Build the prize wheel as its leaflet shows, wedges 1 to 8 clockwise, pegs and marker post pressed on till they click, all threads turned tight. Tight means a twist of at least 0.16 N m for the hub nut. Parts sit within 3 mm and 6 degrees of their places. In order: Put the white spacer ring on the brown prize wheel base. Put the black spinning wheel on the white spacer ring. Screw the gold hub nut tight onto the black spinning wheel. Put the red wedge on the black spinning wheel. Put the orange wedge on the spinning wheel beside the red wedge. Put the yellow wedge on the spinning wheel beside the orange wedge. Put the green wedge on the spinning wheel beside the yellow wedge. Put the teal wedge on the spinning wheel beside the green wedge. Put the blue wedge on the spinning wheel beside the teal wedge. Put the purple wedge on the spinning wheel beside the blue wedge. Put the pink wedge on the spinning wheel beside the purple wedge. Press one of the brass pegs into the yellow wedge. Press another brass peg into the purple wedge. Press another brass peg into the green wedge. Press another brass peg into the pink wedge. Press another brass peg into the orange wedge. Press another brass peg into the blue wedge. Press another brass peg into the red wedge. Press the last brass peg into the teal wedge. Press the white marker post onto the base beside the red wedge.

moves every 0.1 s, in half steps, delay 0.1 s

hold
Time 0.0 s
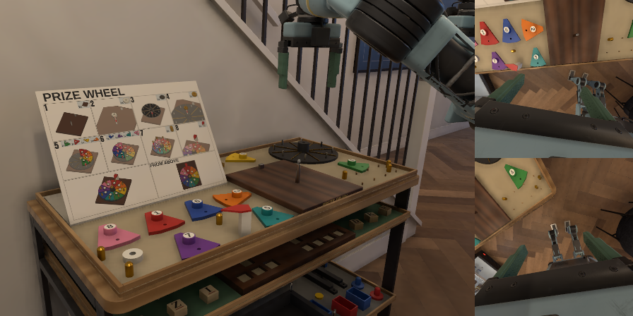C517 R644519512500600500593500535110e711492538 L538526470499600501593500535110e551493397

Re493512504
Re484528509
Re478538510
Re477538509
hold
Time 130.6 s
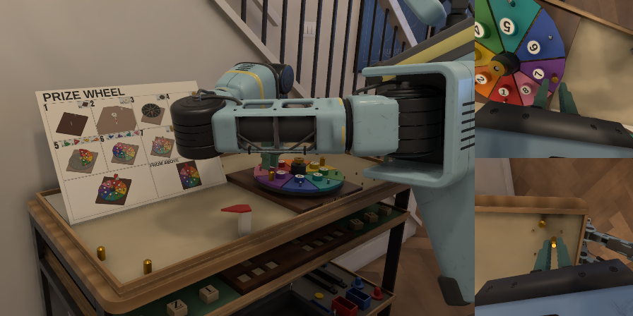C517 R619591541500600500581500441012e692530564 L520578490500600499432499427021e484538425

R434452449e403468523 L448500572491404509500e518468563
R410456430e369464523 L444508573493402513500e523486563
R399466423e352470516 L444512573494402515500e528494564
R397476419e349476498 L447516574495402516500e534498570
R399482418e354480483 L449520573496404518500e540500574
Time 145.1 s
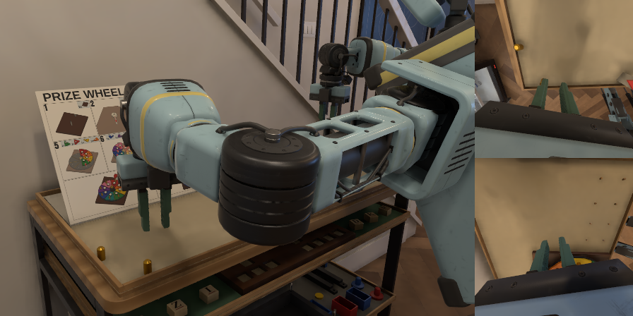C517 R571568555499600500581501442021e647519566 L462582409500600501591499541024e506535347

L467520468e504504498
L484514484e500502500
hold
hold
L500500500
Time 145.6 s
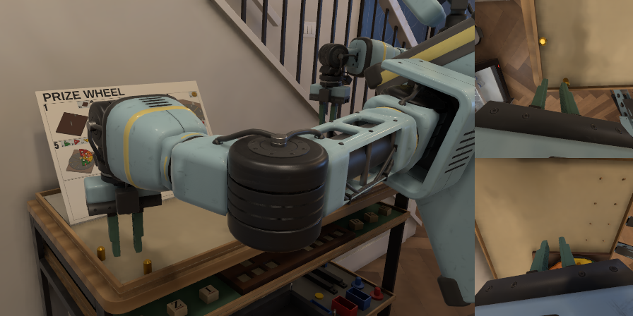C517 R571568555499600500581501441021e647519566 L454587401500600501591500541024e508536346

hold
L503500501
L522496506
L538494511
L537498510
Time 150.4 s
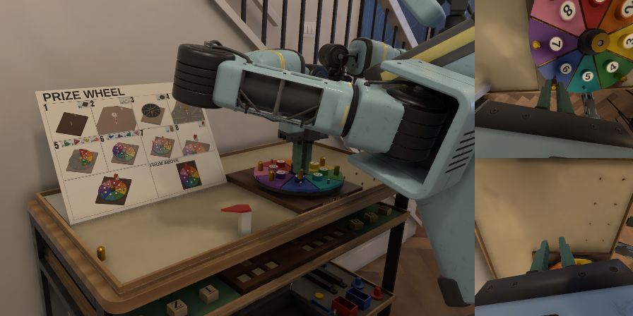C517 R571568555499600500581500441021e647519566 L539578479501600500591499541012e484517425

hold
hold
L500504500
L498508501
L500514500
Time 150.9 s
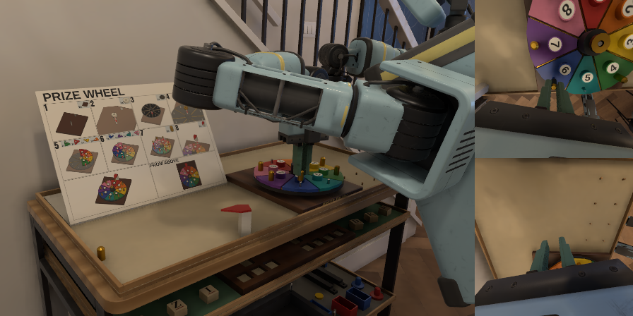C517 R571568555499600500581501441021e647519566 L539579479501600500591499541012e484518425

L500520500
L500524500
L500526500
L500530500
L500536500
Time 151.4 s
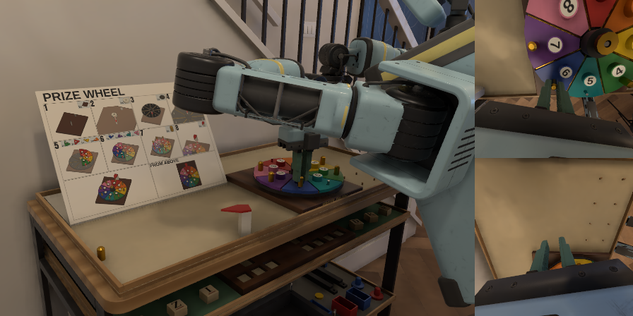C517 R571568555499600500581501441021e647519566 L539583479501600501591499541012e484520425

L500530500
L500526500
L500516500
L500504500
L501496502
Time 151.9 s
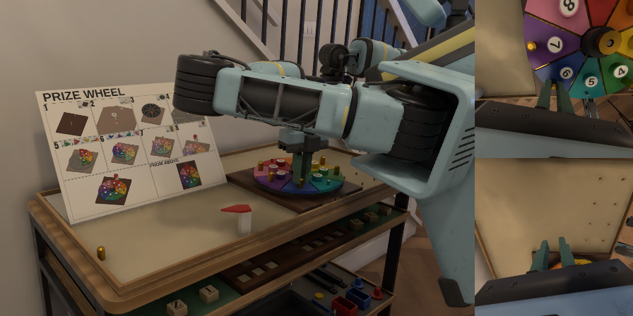C517 R571568555499600500581500441021e647519566 L539584479500600501591499541012e484521426

L501490502500498500500
hold
L500496500
L500498500500500500500
hold
L500498500500500500507
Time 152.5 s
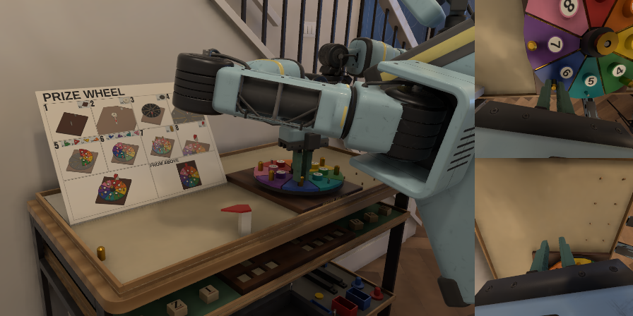C517 R571568555499600500581501441021e647519566 L539583479501600500591499542012e484520426

L500502500
L500504500500500500510
L500504500500500500508
L500500500
L498484501
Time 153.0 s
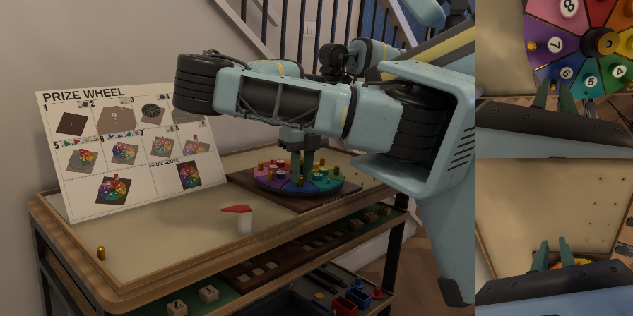C517 R571568555499600500581501441021e647519566 L539583479501600500591499542021e484521426

L493466508
L471462539502492504500e506474506
L446466572507486508503e510474518
L426480595508482511500
L417494604510480510500
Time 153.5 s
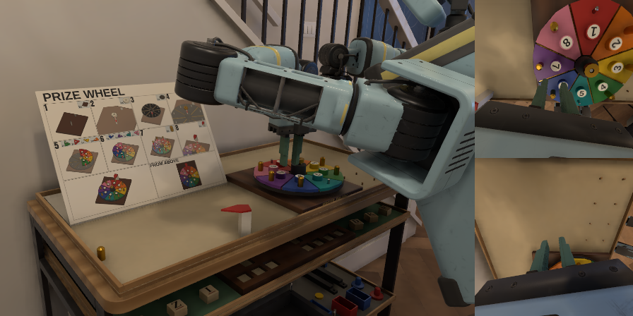C517 R571568555500600500581500441021e647519566 L531575490497600503588501548024e485516427

L416500609511478512500e512504543
L414506610513478511500e518500550
L414512610513480511500
L415518607513480511500
L414514610515478510500
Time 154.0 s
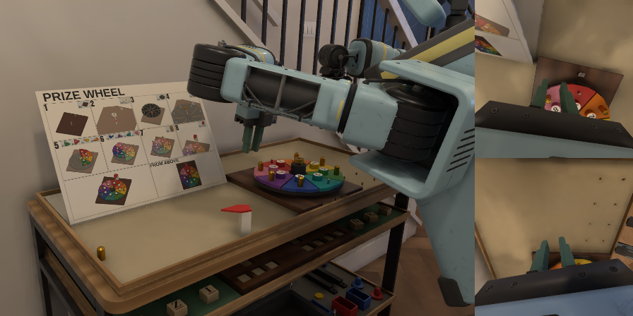C517 R571568555500600500581500441021e647520566 L507576519486598511576504565024e489517439

L416520609515480510500e534522568
L422522604515482510500e541520571
L427524596514482509500e547524570
L436528583513484507500
L443528572511486508500
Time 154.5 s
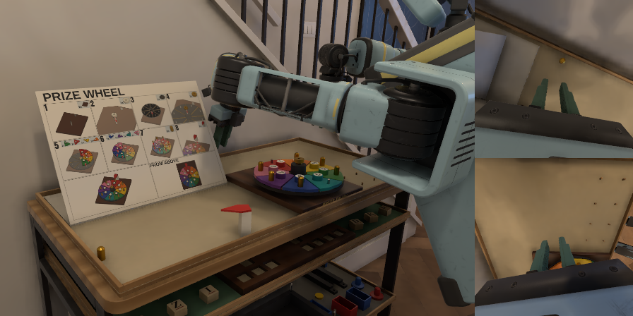C517 R571568555499600500581501441021e647519566 L485582546476595518562501578024e500523458

L463526550508492507500
L483520527505496504500
L494512510
L499506503
hold
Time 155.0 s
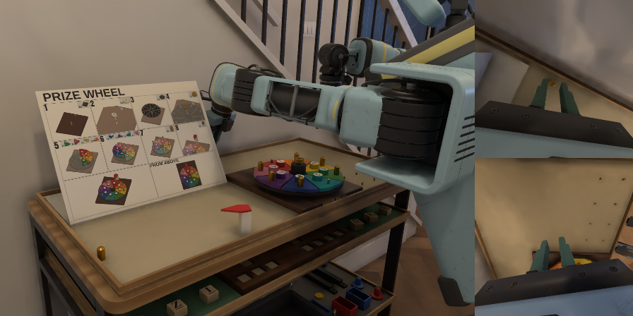C517 R571568555499600500581501441021e647519566 L479587555472594521558499582024e509530469

hold
L498516501
L498530501
L500534500
L500526500
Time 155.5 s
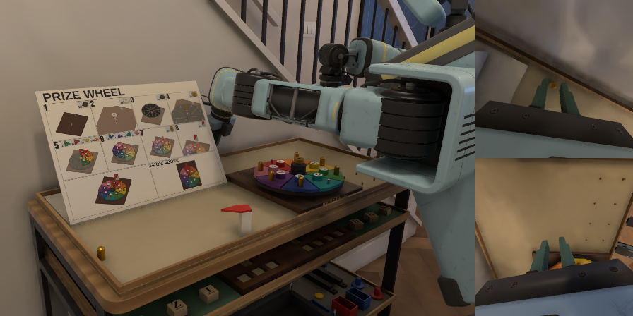C517 R571568555499600500581501441021e647519566 L478591555471594521558499582024e509532469

L502516499
L502510499
hold
hold
L501500502502500499476
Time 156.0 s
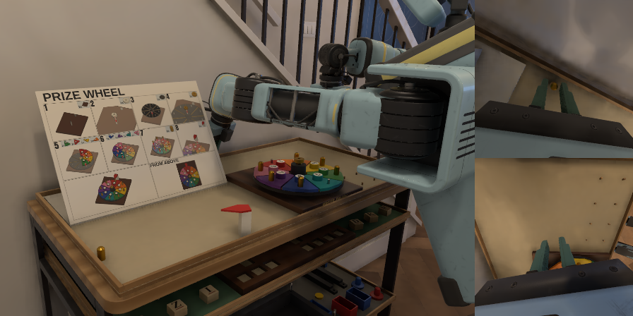C517 R571568555499600500581501441021e647519566 L478594555471593521558499582024e509534469

hold
L500500500500500500500
hold
hold
hold
L500492500
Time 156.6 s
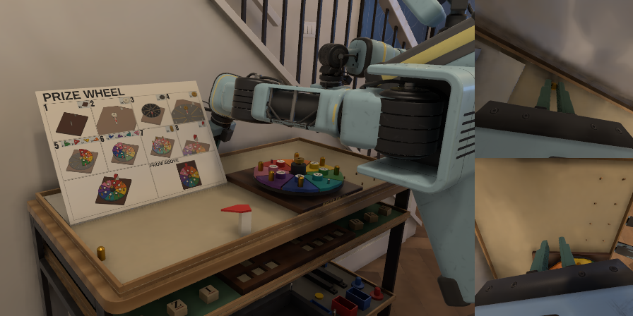C517 R571568555499600500581501441021e647519566 L478594555472593522558499582012e509534469

L500484500
L501474497
L510468493
L532460478e470462471
L555458463e460454456
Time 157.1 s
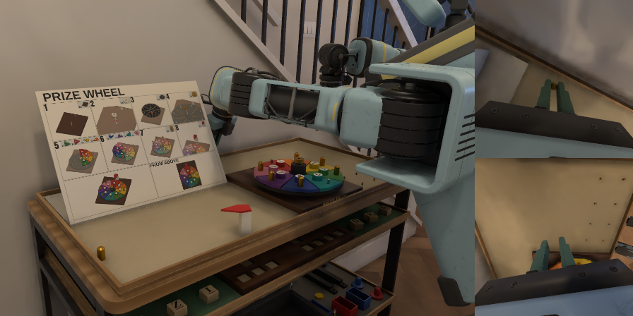C517 R571568555499600500581500441021e647519566 L480588554472593522558499581012e508531467

L572462448e459454449
L584468441
L591472437
L595478435497500499500
Re500498500 L594484433e489474476
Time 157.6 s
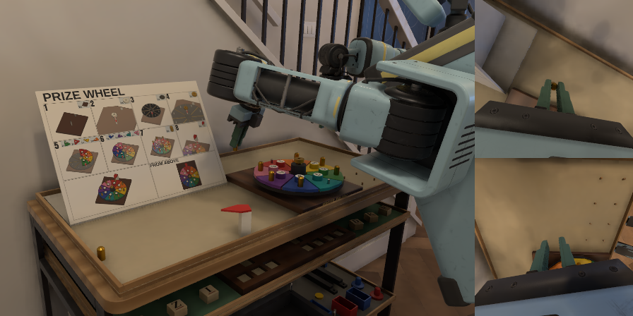C517 R571568555499600500581500441021e647519566 L502579539471593522558499581012e498520455

L595488435e492478481
L583496444e498486492
L566504453e501490497
L543506470
L524508485
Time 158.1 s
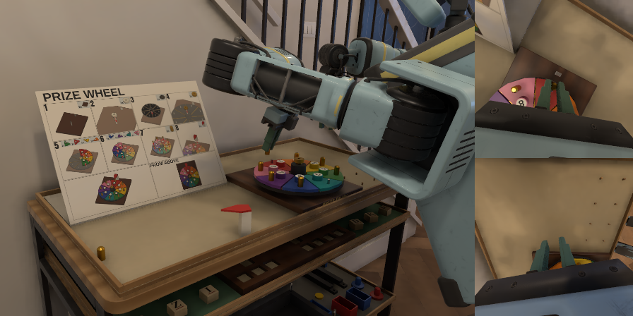C517 R571568555499600500581501441021e647519566 L523577525471593521558499581012e496515451

L511508494
hold
hold
L500504500
L500510500
L500516500503500501500
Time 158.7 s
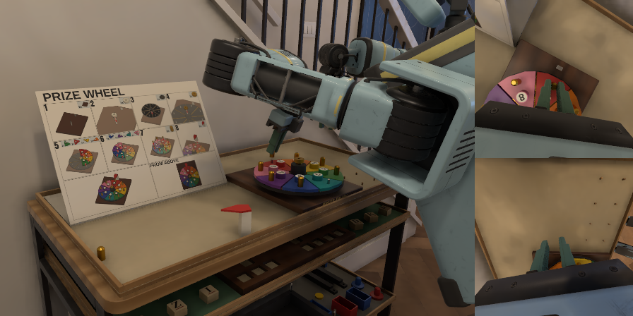C517 R571568555499600500581501441021e647519566 L525579523472594521558499581012e496516451

L500520500
L500522500500500500500
L498526501
L496530502
L495534503
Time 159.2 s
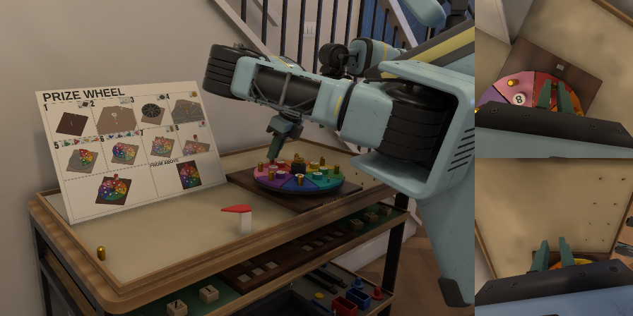C517 R571568555499600500581501441021e647519566 L525583523471593522558499581012e496518452

L495528503
hold
L496516500
L497506499
L499498498
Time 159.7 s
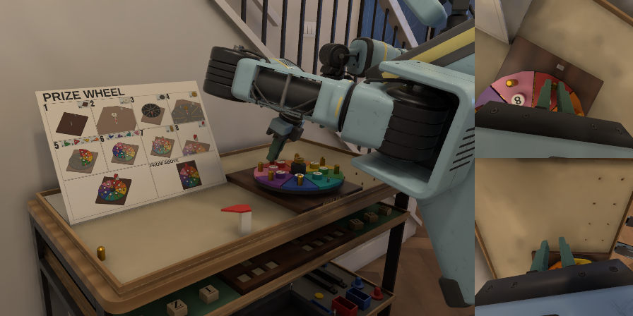C517 R571568555499600500581501441021e647519566 L525584524471593523558499581012e496519452

L499490498
hold
hold
L500498500
hold
L500498500500500500507
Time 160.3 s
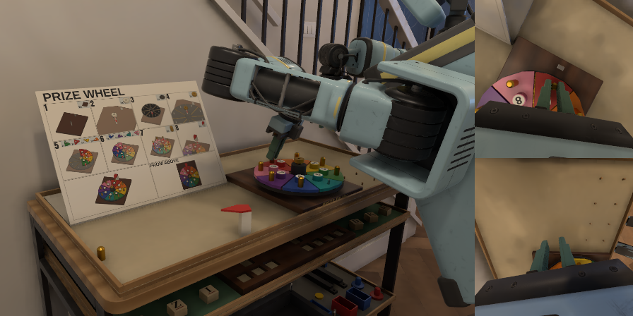C517 R571568555499600500581501441021e647519566 L525583523471593522558499581012e496519451

L500502500e504492503
L500504500500500500510e504492503
L500504500500500500508e501500502
L502500499
L500484500
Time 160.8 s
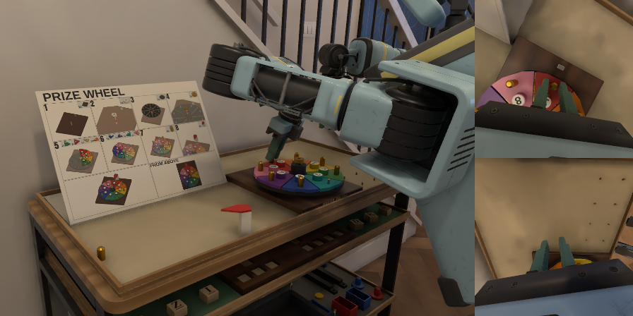C517 R571568555499600500581500441021e647519566 L525583523471593522558499581021e496518452

L494470494
L474462469499500498500
L452462437495500496503
L435472417494500494500e456488401
L427486408493500492503e458496389
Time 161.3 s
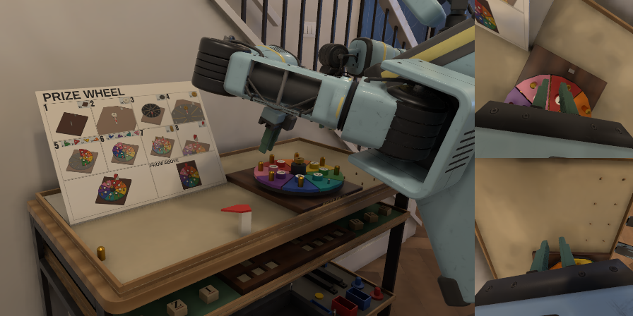C517 R571568555499600500581501441021e647519566 L518575514473594520558499581024e491515443

L424494405493500492500e462508380
L424498405493500492500e473514383
L425500404493500492500e483518384
L425504404493500492500e492520384
L423506403493500492500e501524388
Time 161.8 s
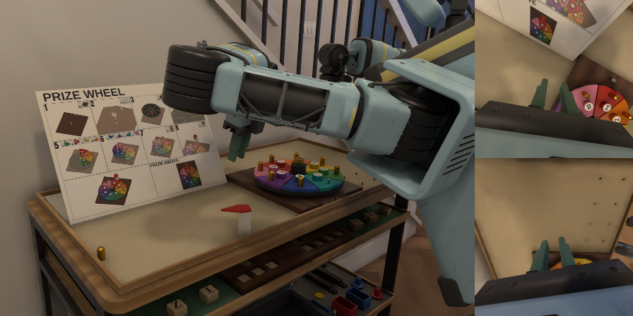C517 R571568555499600500581501441021e647519566 L498574488481597516558499581025e483517411

L424508405494498494500e509522395
L425508404494498494500
L425508404493500492500
L424512405493500492500
L424512407494500494500
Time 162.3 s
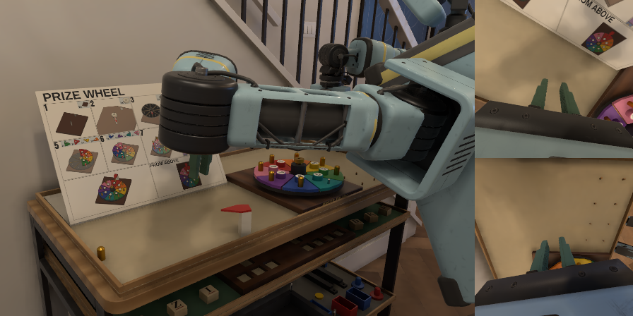C517 R571568555499600500581501441021e647519566 L477576461488599511558498581025e486524381

L426512406494500494500
L425514404492500493500
L424516405492500493500
L424518405494500494500
L425520404494500494500
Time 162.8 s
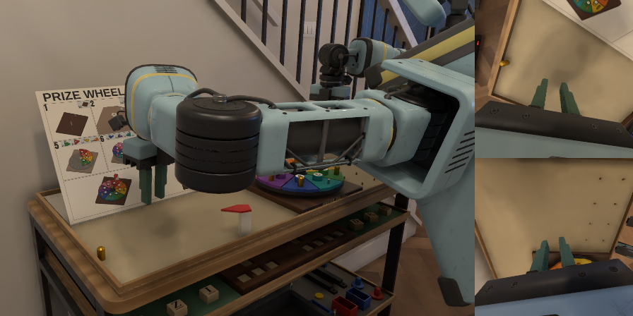C517 R571568555499600500581501441021e647519566 L456580435495600505558499581025e492530365

L428522409494500494500
L438522424494500494500
L452522442495500496500
L472518465
L486514483
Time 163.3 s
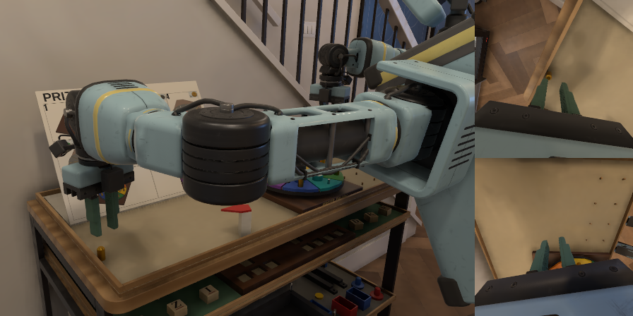C517 R571568555499600500581501441021e647519566 L440586414500600502558498581025e495531360

hold
hold
hold
L500500500
L500502500
L500516500
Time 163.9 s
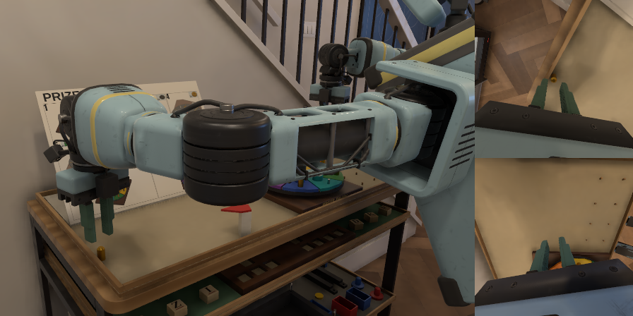C517 R571568555499600500581501441021e647519566 L439587413500600501558499581025e495531360

L500530500
L500532500
L500524500
L500516500
L500510500
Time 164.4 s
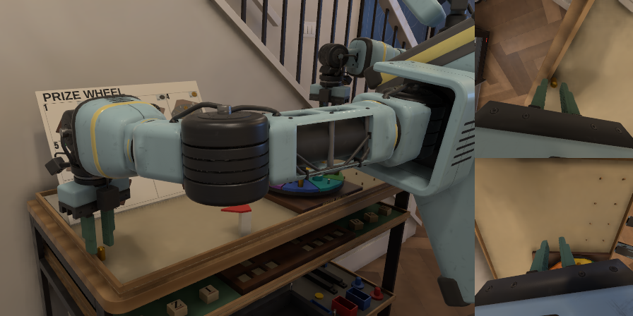C517 R571568555499600500581501441021e647519566 L439593413500600501558499581025e495532360

hold
hold
L500500500499500498475
hold
hold
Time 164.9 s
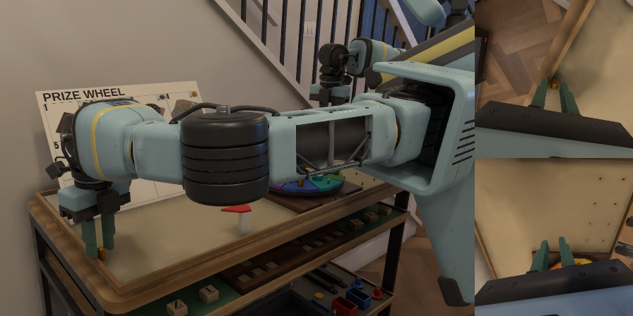C517 R571568555499600500581501441021e647519566 L439594413500600501558499581025e495532361

hold
hold
hold
hold
hold
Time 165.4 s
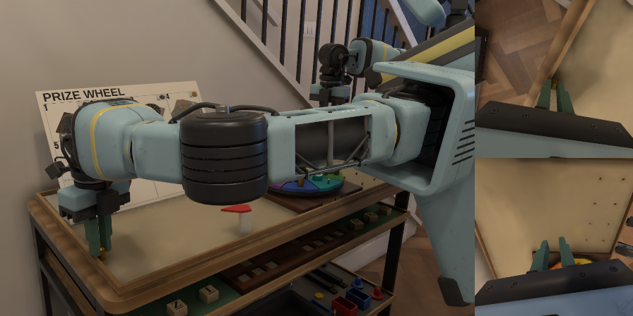C517 R571568555499600500581501441021e647519566 L439594413500600501558499581012e495532361

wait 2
L500492500
L501482502
L505472504
L514464509
L544458526
L577454545
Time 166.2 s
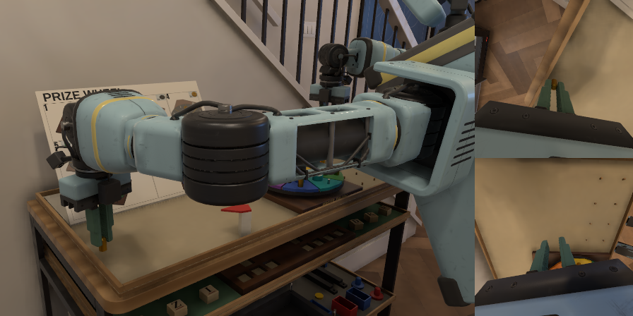C517 R571568555499600500581500441021e647519566 L440589414500600501558499581012e495532360

L597458557
L608464565
L614472568
L614476568
L614480568
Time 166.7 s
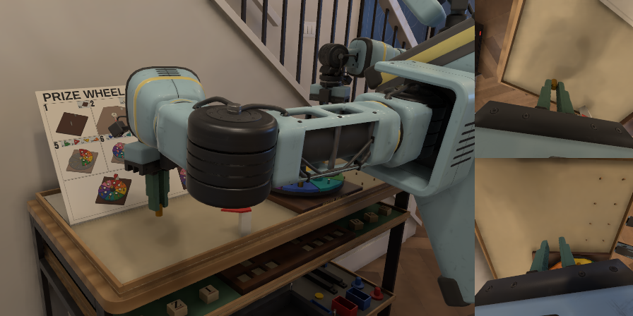C517 R571568555499600500581500441021e647519566 L466578429500600501558500581012e496531359

L615482570
L616486571
L616488571500500500500
L618488570
Re501500502 L617490569e467458600
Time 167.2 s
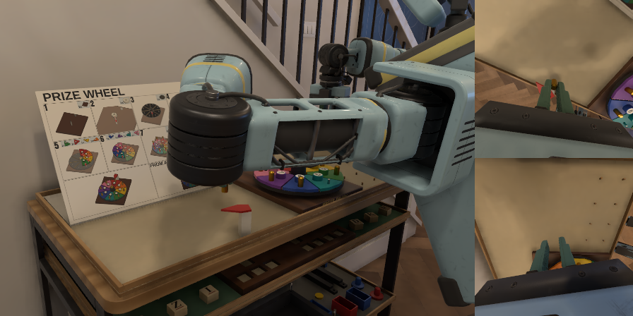C517 R571568555500600500581500441021e647519566 L497573448499600500558500581012e489529372

L618494570e472452615
L616494571e480456631
L618500570
L616500571
L616506571
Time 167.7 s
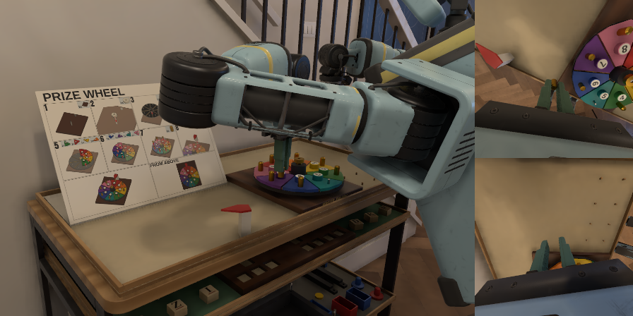C517 R571568555500600500581500441021e647520567 L528572467499600500558500581012e482519406

L614512568e536482651
L597520557e539488622
L574526544
L544526526
L517520511
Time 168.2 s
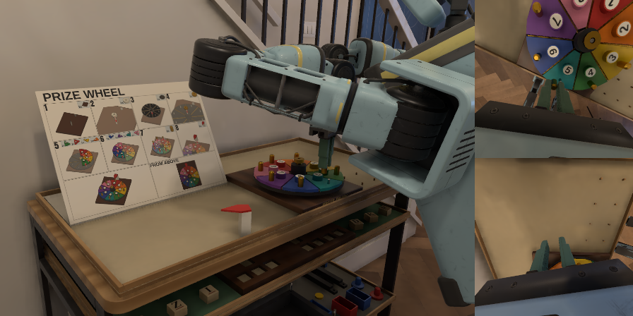C517 R571568555500600500581500441021e647520567 L555576483500600500558500581012e491515442

hold
hold
hold
L501504502
L501510502
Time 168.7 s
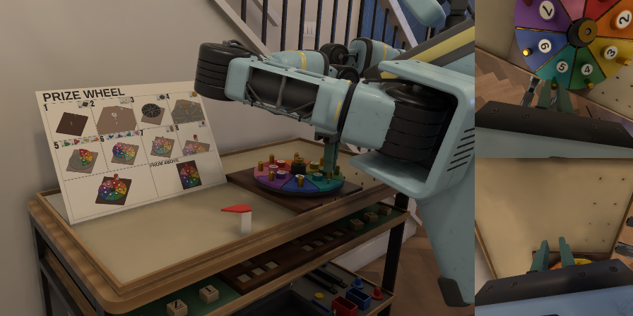C517 R571568555499600500581501441021e647520566 L557578484500600500558500581012e492517445

L500516500
L500518500
L500522500
L500528500
L499532498
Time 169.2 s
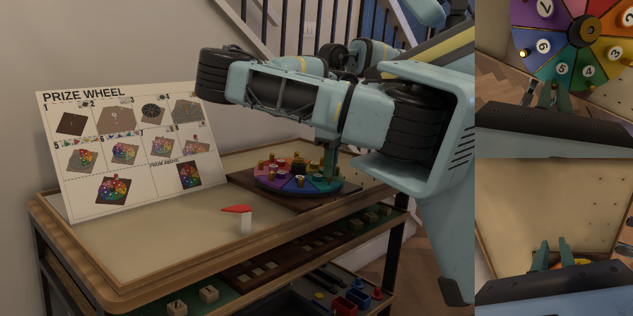C517 R571568555499600500581501441021e647520567 L557582485500600500558500581012e492519445

L499534498
L497528499
L497524499
L497514499
L497504499
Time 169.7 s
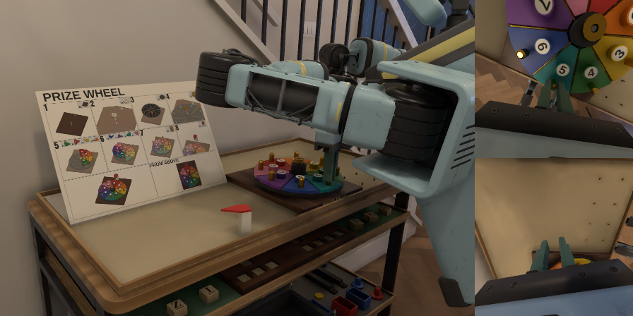C517 R571568555499600500581501441021e647520567 L558584485500600501558499581012e492521446

L497496499
L497490499
L500490500
L500494500
hold
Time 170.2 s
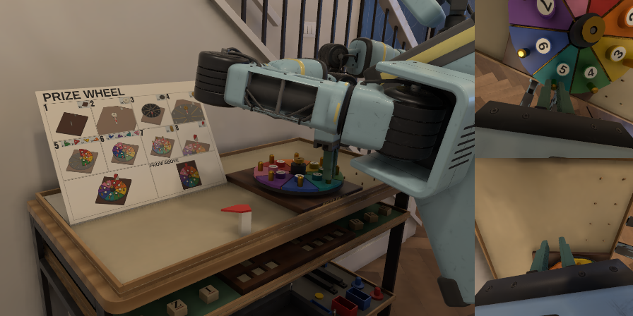C517 R571568555499600500581500441021e647520567 L557583484500600500558500581012e492520445

hold
L500502500500500500508
L500504500500500500510
L500504500500500500508
L500498500
